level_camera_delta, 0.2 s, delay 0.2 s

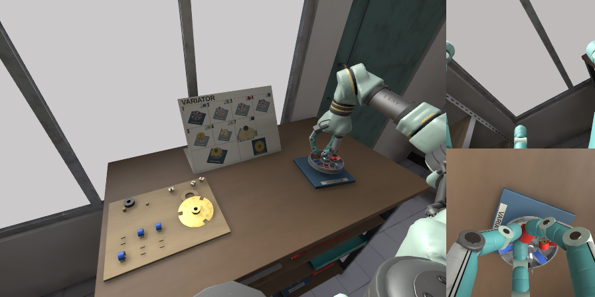R 341 399 528, -3 100 1, -5 -1 100, 9, tips 0 -7 146, 14 7 146, -13 7 146. L -525 134 44, -31 7 95, 95 5 31, 142, tips 0 82 147, 71 -41 147, -71 -41 147. Base. Head -30 36. Camera 547, 0 59 81, 100 0 0

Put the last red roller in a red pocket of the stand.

R552529525477540500491t501505497i489496495m511496494 L500500500500500500500 B500500500 E500500
